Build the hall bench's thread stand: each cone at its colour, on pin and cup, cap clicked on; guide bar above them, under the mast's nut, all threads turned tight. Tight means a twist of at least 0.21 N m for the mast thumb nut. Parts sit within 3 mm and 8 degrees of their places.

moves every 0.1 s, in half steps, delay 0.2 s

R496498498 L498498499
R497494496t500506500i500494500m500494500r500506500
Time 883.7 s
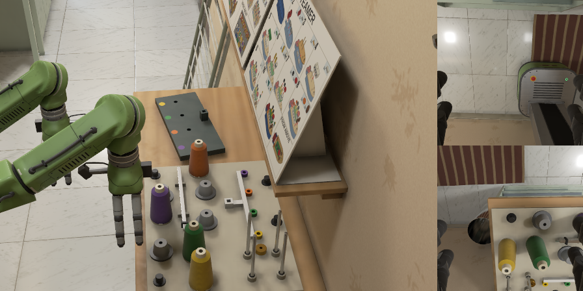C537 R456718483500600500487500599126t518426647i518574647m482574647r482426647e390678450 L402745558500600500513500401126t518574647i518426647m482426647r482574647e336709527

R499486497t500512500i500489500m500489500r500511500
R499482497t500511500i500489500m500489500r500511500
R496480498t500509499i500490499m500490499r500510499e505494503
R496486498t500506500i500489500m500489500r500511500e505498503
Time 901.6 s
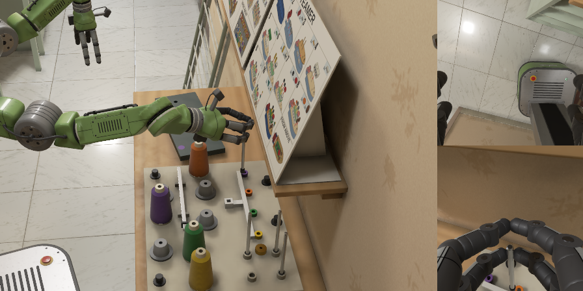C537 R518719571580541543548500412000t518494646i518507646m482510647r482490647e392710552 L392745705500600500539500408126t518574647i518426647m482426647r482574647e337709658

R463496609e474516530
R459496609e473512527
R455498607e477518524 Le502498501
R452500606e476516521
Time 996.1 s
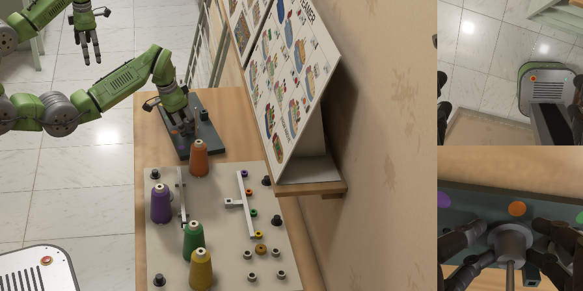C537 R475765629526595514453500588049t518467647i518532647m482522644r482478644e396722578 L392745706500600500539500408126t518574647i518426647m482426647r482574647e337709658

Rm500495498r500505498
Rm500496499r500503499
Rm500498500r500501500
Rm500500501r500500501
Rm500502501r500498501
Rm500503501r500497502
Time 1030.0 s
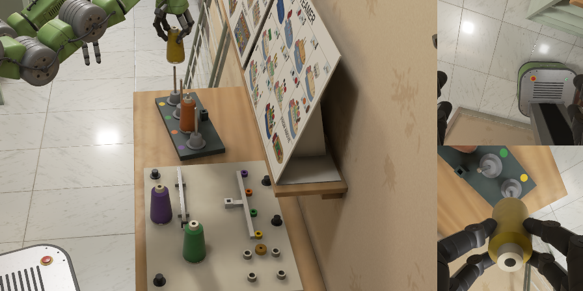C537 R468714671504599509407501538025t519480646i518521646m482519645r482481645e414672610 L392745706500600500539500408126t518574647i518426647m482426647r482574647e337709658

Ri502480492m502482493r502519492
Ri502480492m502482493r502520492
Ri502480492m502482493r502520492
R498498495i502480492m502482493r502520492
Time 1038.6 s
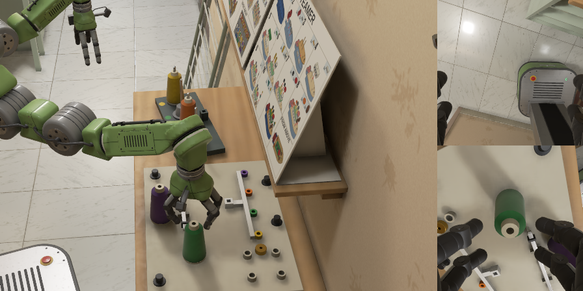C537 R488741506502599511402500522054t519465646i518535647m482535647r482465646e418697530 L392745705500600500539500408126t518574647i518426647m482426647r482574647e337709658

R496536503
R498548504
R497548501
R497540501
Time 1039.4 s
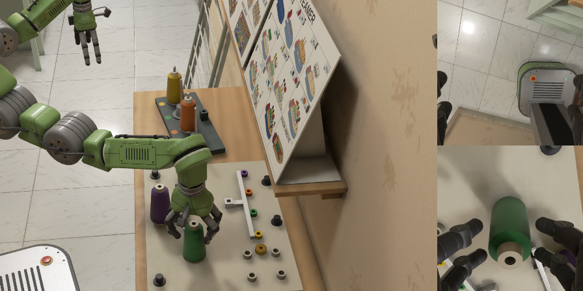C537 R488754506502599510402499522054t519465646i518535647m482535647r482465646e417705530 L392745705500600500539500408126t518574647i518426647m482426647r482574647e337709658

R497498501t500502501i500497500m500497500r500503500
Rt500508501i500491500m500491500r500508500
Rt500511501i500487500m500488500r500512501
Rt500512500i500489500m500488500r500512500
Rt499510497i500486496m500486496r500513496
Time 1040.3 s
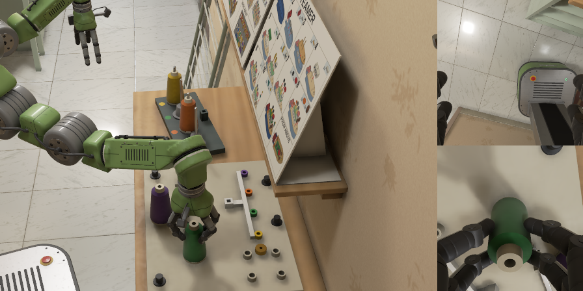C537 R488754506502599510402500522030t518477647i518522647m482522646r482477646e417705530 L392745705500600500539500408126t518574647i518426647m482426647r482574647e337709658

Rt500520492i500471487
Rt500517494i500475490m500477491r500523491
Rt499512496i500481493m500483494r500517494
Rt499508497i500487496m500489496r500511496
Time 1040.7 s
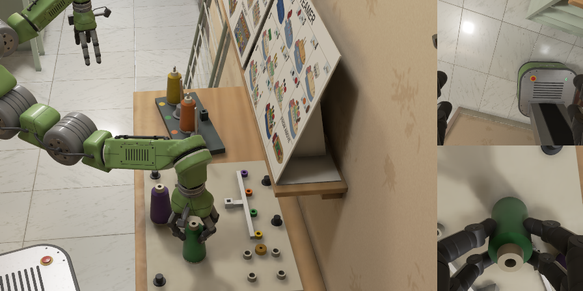C537 R488754506502599510402500522026t519479646i518521646m482520646r482480646e417705530 L392745705500600500539500408126t518574647i518426647m482426647r482574647e337709658

Rt499507498i500488497m500491497r500510497
Rt500506498i500489497m500492497r500509497
R497494501
R496478503
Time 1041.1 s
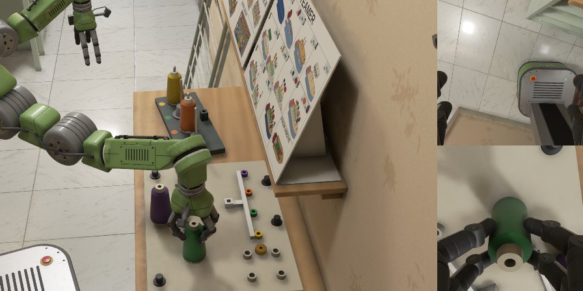C537 R488754506502599510402500522027t519479646i518522647m482521646r482479646e417705530 L392745705500600500539500408126t518574647i518426647m482426647r482574647e337709658

R497460505
R501448521
R503446539500502500500t499508497i500487496m500490497r500511496
R507454571500504500500t499509497i500486495m500488496r500513495
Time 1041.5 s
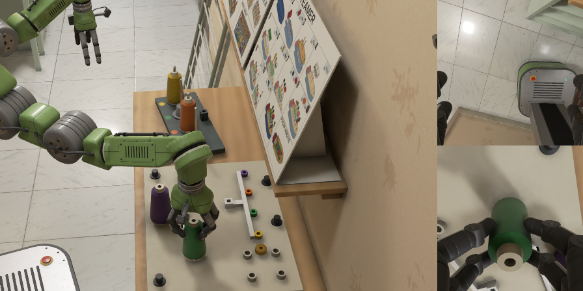C537 R488749507502599510402500522027t519479646i518522647m482521646r482479646e418702531 L392745705500600500539500408126t518574647i518426647m482426647r482574647e337709658

R511464595500506500500t499510497i500484495m500487496r500514495
R513472609t500511496i500482494m500485495r500516495
R513474616502504501500
R513476616502506501500
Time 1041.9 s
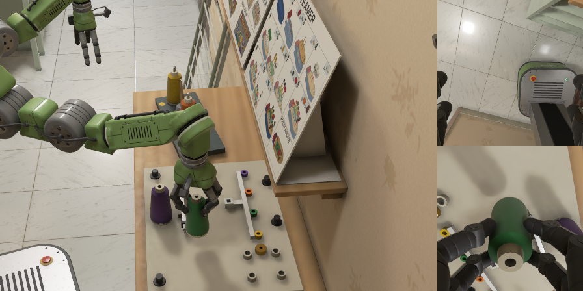C537 R491741522503600509403500525027t519479646i518521647m482520646r482480646e417698539 L392745705500600500539500408126t518574647i518426647m482426647r482574647e337709658

R514476614500506500500i500483494
R513474612500506500500m500486495
R513470614503506499500
R511466613503506499500
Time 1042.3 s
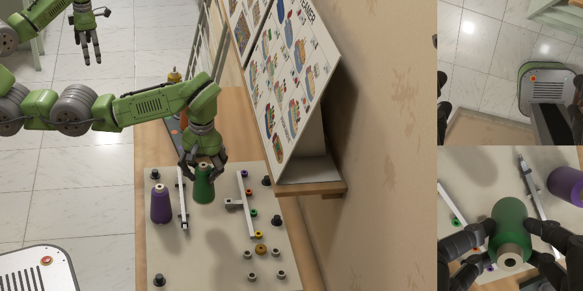C537 R494736546503600509404500529027t519479646i518521647m482520646r482480646e419694550 L392745705500600500539500408126t518574647i518426647m482426647r482574647e337709658

R507464611t499510497i500484495m500487496r500514495
R505460610500504500500e520474550
R502456608
R498452606500504500500
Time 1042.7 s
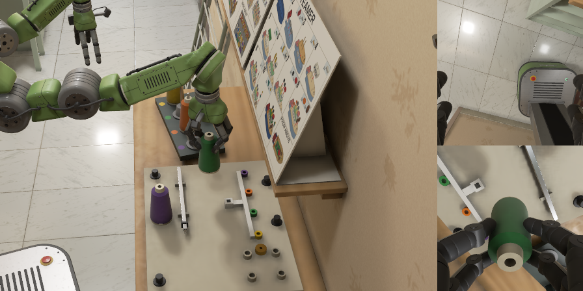C537 R497730569503600509405500532027t519479646i518521647m482520646r482479646e421689560 L392745705500600500539500408126t518574647i518426647m482426647r482574647e337709658

R495448605i500485495
R490448605m500487496
R487450607t500509497m500488496r500513496
R480456606503498499500
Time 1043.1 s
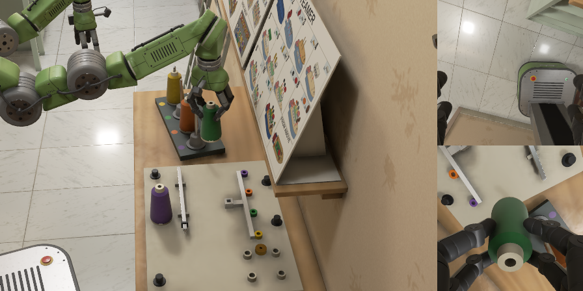C537 R497720592503600509406500534027t519479646i518521647m482520646r482480646e423680571 L392745705500600500539500408126t518574647i518426647m482426647r482574647e337709658

R476462606e504476554
R471472606502496501500e501486556
R466480608500494500500
R460490607500492500500
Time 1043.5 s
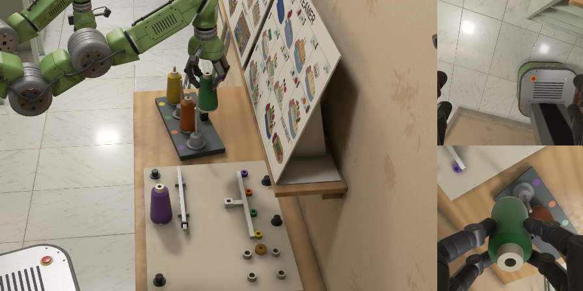C537 R493712614503600509406500533027t519479646i518521647m482520646r482479646e423675582 L392745705500600500539500408126t518574647i518426647m482426647r482574647e337710658

R452496606501490498500
R445494600503490499500
R440490589503490499500
R445494569502492501500
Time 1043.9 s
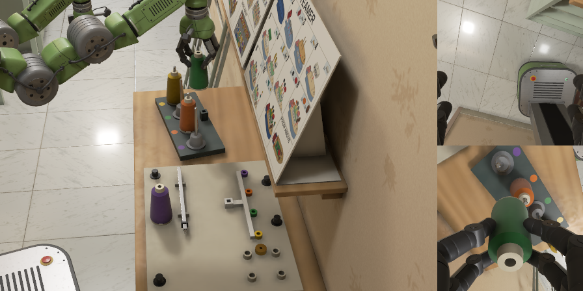C537 R485711637503600509404500527027t519479646i518521647m482520646r482479646e420672593 L392745706500600500539500408126t518574647i518426647m482426647r482574647e337709658

R455502545500492500500
R473514522
R485522508
R493518501
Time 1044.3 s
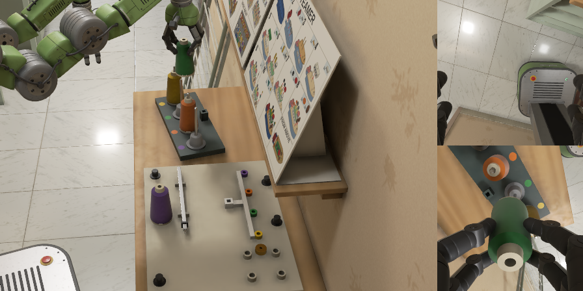C537 R475710650502600509402500522027t519479646i518521647m482520646r482479646e415673598 L392745706500600500539500408126t518574647i518426647m482426647r482574647e337709658

hold
hold
R497498496
hold
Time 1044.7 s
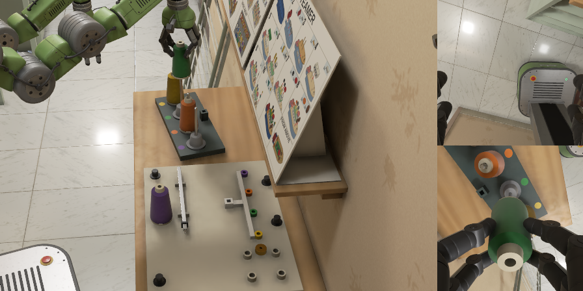C537 R474714651502600510402500522027t519479646i518521647m482520646r482479646e415675599 L392745706500600500539500408126t518574647i518426647m482426647r482574647e337709658

hold
R498498495
R499498493
hold
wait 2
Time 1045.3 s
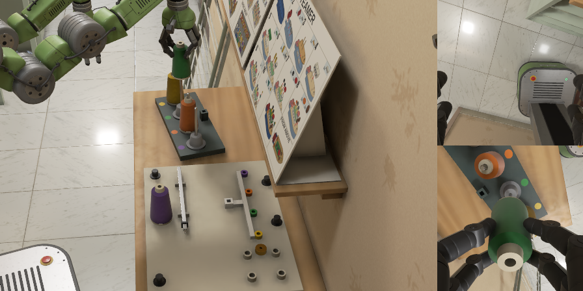C537 R474714651502600510402500522027t519479646i518521647m482520646r482479646e415675598 L392745706500600500539500408126t518574647i518426647m482426647r482574647e337709658

R497504496
R497508496499500502500
R496510498
R496508498
R497510496
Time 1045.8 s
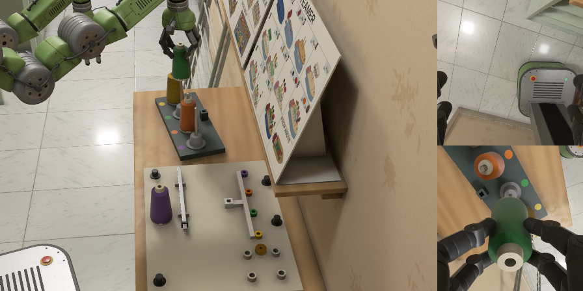C537 R474715651501600509402499522027t519479646i518521647m482520646r482479646e415675598 L392745706500600500539500408126t518574647i518426647m482426647r482574647e337709658

R497512496
R497522496
R497536496
R497556496500500500500
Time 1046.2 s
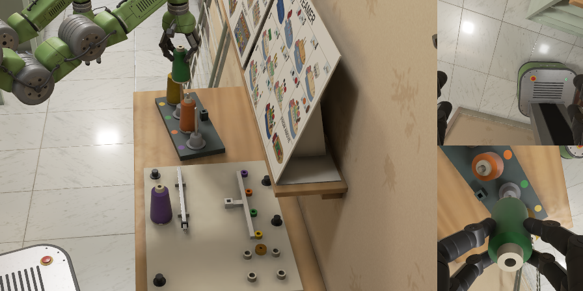C537 R473718651501600509402499522027t519479646i518521647m482520646r482479646e415678598 L392745706500600500539500408126t518574647i518426647m482426647r482574647e337709658

R497576496e500558500 Le504498502
R498586499
R498588499
R497578496
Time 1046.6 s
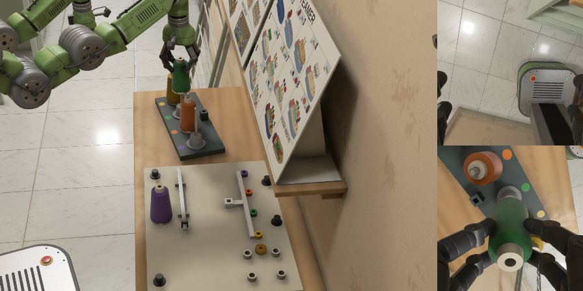C537 R473731651501600509402499522027t519479646i518521647m482520646r482479646e414689598 L392745706500600500539500408126t518574647i518426647m482426647r482574647e337709658

R497564496
R497544496
R497526496t499507498i500489497m500491498r500510497
R497512496t500502499i500496499m500497499r500503499
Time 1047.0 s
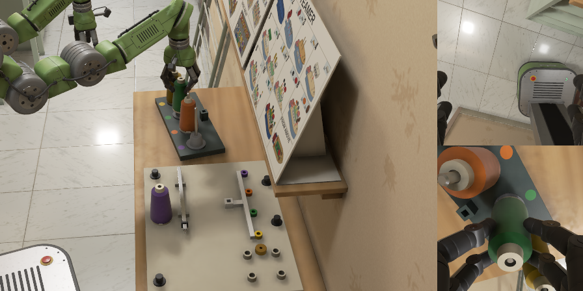C537 R473747651501600509402499521027t519479646i518521647m482520646r482479646e413697597 L392745706500600500539500408126t518574647i518426647m482426647r482574647e337709658

R498502499500500500500t500499500i500501500m500501500r500499500
R498500499t500499500i500501500m500501500r500499500
Rt500498500i500502500m500502500r500498500
Rt500498500i500502500m500502500r500498500
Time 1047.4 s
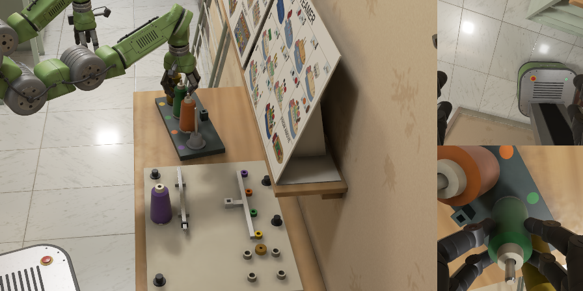C537 R473749651501600509402499522030t519477646i518523647m482522646r482478646e413697597 L392745706500600500539500408126t518574647i518426647m482426647r482574647e337709658

Rt500494500i500506500m500506500r500494500
Rt500489500i500511500m500511500r500489500
Rm500511500r500490500
Rt499494500r500493500
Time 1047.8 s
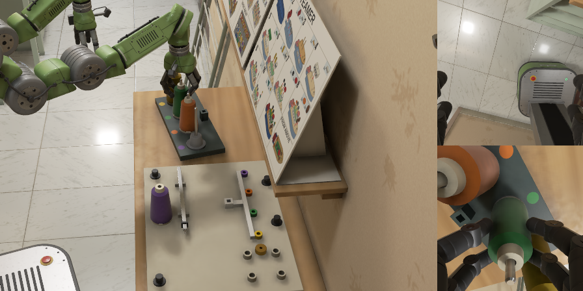C537 R473750651501600509402499522038t519473647i518527647m482526647r482474647e413698597 L392745706500600500539500408126t518574647i518426647m482426647r482574647e337709658

hold
hold
hold
hold
